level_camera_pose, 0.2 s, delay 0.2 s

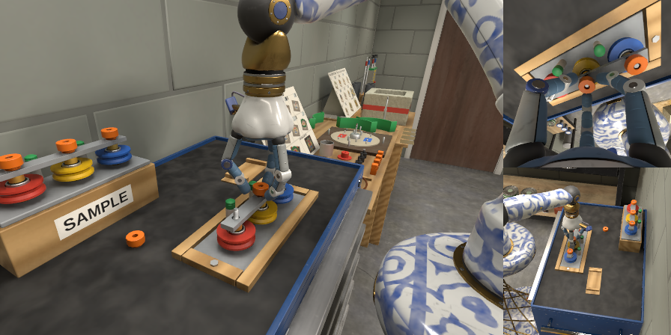R 18 220 421, 0 100 0, 100 0 7, 33, tips 0 -25 146, 21 12 146, -21 12 146. Base. Camera 295, 0 41 91, 100 -1 0
R504555355500600500600500507033t500500500i500500500m500500500 B500500500

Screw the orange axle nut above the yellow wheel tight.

R504555355500600500598500481021t500506500i494497500m506497500
